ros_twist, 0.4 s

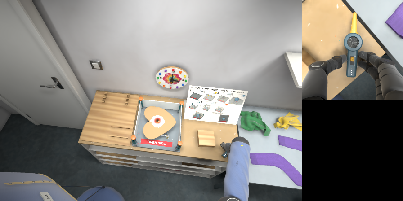R 928 -675 28, 24 -8 -97, -33 -94 0, 33, tips 0 -28 176, 15 27 178, -15 28 178. Base. Camera 335 -393 1312, 44 28 -85, 53 -85 0

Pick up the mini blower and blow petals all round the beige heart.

twist: {linear: {x: 0.000, y: 0.000, z: 0.000}, angular: {x: 0.00, y: 0.00, z: 0.00}}
gripper: {position: 0.012}
thumb: {thumb_x: 0.000, thumb_y: -0.002, thumb_z: 0.000}
index: {index_x: 0.000, index_y: 0.000, index_z: -0.002}
middle: {middle_x: 0.000, middle_y: -0.011, middle_z: 0.003}
cmd_vel: {linear: {x: 0.000, y: 0.000}, angular: {z: 0.000}}
